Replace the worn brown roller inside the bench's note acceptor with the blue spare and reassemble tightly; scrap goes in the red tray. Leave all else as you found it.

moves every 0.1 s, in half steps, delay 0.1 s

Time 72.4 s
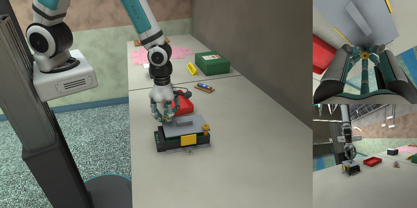C531 R496613412500600500400500490024t500480648i518494647m512516647r489516647l481494647e449461422

Rt500509495i491503494m493490493r508489493l512504493
Rl512504494
Rm494491495r507490494
R500498500500472500500r506490494l510504495
R498498499500430500500
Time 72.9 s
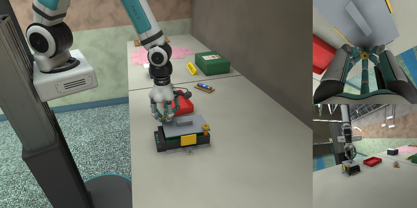C531 R495614412500600500401500488022t500481647i517494646m511516646r489515647l483494646e449461422

R498498499498404499500
R498498499500398500500m493490494r507490494l511505494
R498498499500396500500t500510495i489503494m492489493r508488492l513506493
R498498499500396500500t500511494i487503493m491487492r509487491l514507492
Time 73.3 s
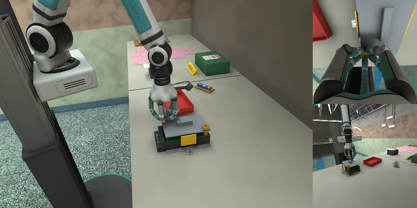C531 R495614412500600500440500420022t500481647i517495646m511516646r489515646l483494646e449461422

R498498499500396500500
R498498499500396500500r509487492
R498498499500396500500
R498498499500396500500
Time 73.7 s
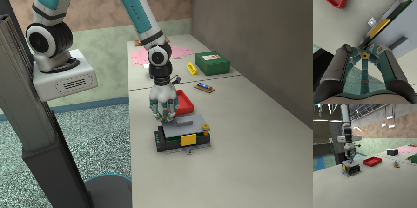C531 R495614412500600500503500400021t500481646i517494646m511515646r490515646l483494646e449461422

R498498499500396500500
R498498499500396500500
R498498499500396500500
R498498499500396500500
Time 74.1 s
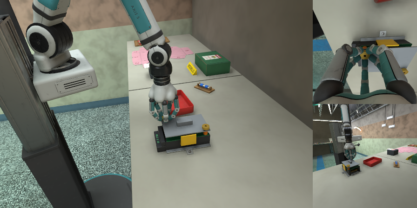C531 R495614412500600499573500431021t500481646i517494646m511515646r490515646l483494646e449461422

R498498499500396500500
R500498500500396500500
R500498500500396500500
R499498497500396500500
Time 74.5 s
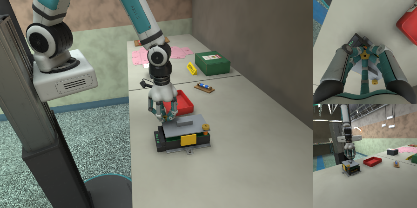C531 R495614412500600500600500503021t500481646i517494646m511515646r490515646l483494646e448461422

R498498499500396500500m493487492r508487492l513508492
R500498500500396500500
R500498500500396500500
R498498499500396500500
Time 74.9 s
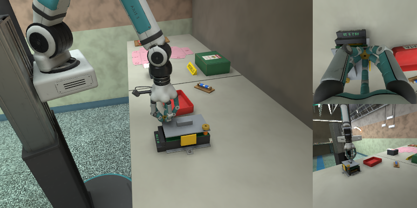C531 R495614412500600500569500572021t500481646i517494646m511515646r490515646l483495646e448461422

R498498499500396500500
R498498499500396500500
R498498499500396500500
R498498499500396500500i488505493m491488491r506485491l514505492
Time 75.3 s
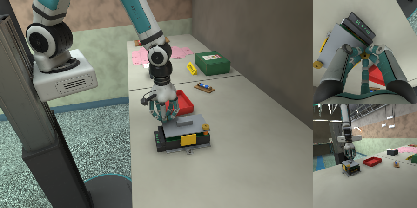C531 R496613412500600500498500600021t500481646i517493646m512515646r491515646l483496646e448461422

R498498499498396499500
R498498499498396499500
R498498499500396500500
R498498499500410500500
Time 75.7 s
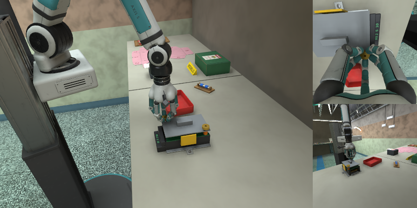C531 R496613412500600500428500570021t500481646i517494646m511515646r490515646l483495646e448461422

R498496499500448500500
hold
R498494499t500509495i492504496m493490494r504488494l511504494
R498494499t500508496i493504497m494492495r503489495l509504495
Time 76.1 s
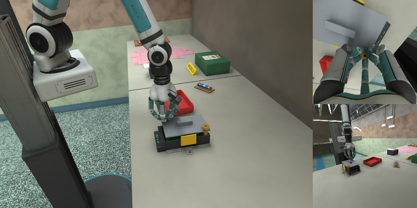C531 R496613412500600500410500543021t500481646i517494646m511515646r490515646l483495646e448461422

hold
Ri493503496m494491495
hold
hold
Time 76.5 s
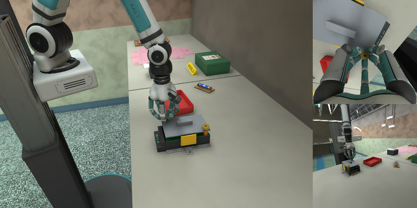C531 R496612412500600500410500543022t500481646i517495646m511516646r489515646l483494646e448460422

hold
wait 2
R499500502
hold
R498500499
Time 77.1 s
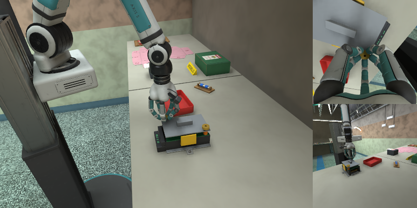C531 R496613412500600500410500543022t500481646i517495646m511516646r489515646l483494646e448460422

hold
R498498499
R498486499
R498470499
R495460488500508500500
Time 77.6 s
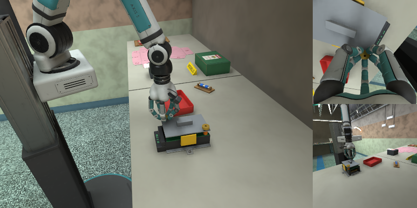C531 R496612412500600500410500543022t500481646i517495646m511516646r489515646l483494646e447460422

R492462473500524500500
R491476466500550500500i493501497m495490495r505490495l510506495
R493492467500578500500
R493506462500594500500t500510495i492502496m494489494r506489493l511506494
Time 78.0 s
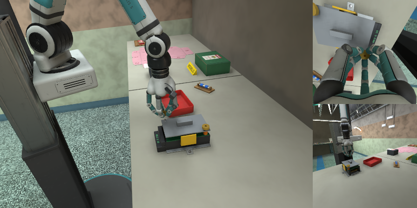C531 R494605408500600500420500560022t500481646i517494646m511515646r489515647l483494646e441457422

R489512456500598500500t500511495i490503495m492488493r506487493l512506493
R488514451500598500500t500512494i488504494m491487492r507485491l514506492
R489514449500598500500
R489516449500596500500
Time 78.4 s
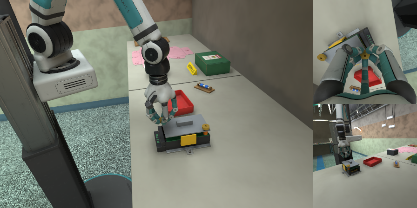C531 R493607398500600500480500598021t500481647i517494646m511515646r490515646l483495646e442458417

R490516450500596500500
R489514451500598500500
R488514451498598499500
R488514451497596501500
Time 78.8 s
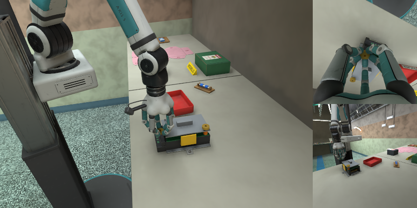C531 R490611386500600501558499581021t500481647i517494646m511515646r490515646l483495646e444461409

R488516451499596502500
R490514454500598500500
R491514461500598500500
R491518466500590500500
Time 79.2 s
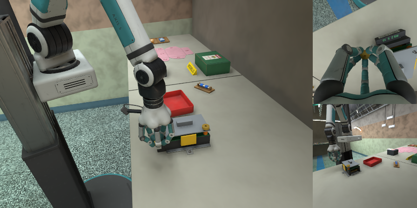C531 R488615376500600500598500521021t500481647i517494646m511515646r490515646l483495646e445464402

R492526469498578499500
R493538474498550499500
R493552478500520500500
R496550486t500510495i492504496m493490494r504488494l511505494
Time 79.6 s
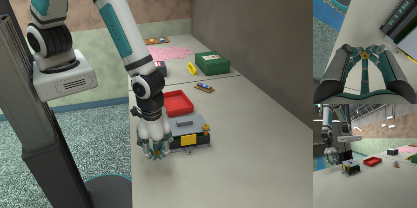C531 R487621370500600500597500475021t500481647i517494646m511515646r490515646l483495646e448468398

R497538496t500509495i493503496m494491494r503488494l510504494
R499520502
R499506502i493503497m494491495r504489495
Rt500509496
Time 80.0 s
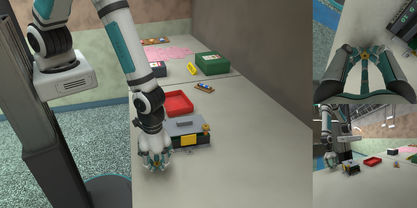C531 R486630368500600500596500474021t500481646i517494646m511515646r489514646l483494646e452474393

Ri493502497m495491495
Rl510506495
hold
R497500501
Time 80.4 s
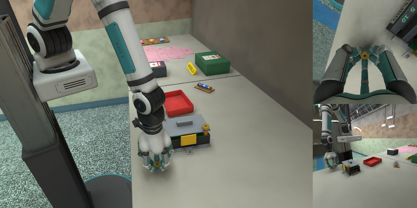C531 R486629368500600500596500474022t500481647i518494646m511516646r489514647l483494646e452474393

R497508501
R497514501
R500516500
R499514502
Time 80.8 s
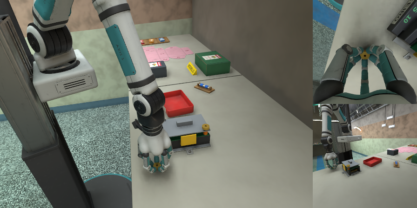C531 R486631368500600500596500474022t500481647i518494646m511516646r489515647l483494647e453476393

hold
Rt500509495i492502496m494490494r505489494l510506494
Rr506489494
Rr505490494
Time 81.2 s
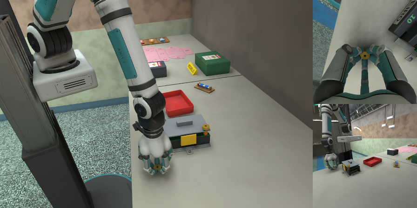C531 R486633368500600500596500474022t500481647i518494646m511515646r489515647l483494646e454477392

Ri493502496
Rt500508496i493501497m495491495r504490495l509505495
Rt500504499i497501499m498496498r502496498l504502498
Rt500499500i500501500m500501500r500500501l500499500
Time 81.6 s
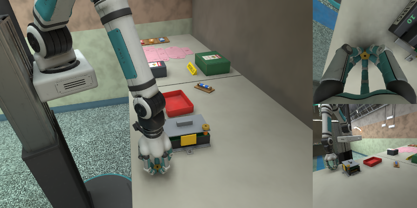C531 R486633368500600500596500474022t500481647i518494646m511515646r490515647l483494646e454477392

Ri501500500r499500500l499500500
Rm500501500r499500500l499500500
Rt500499500i501500500r499500500l499500500
Rt500498500i502499500m501501500r499501500l498500500
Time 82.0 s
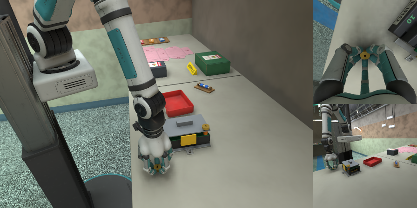C531 R486633368500600500596500474025t500479647i519494647m512517647r489516647l481494647e454477392

Rt500495500i505498500m503504500r496505500l494498500
Rr496505499
Rm502503500l496499500
Rm501501500r499501500
R500486500
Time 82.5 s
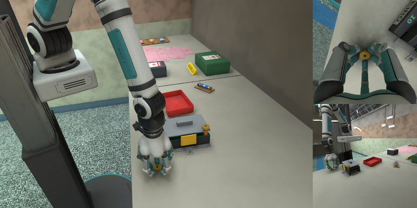C531 R486633368500600500596500474035t500475647i523492647m515520647r485520647l476492647e454477392

R499468502
R504448505
R512436511500502500500
R521442516500528500500
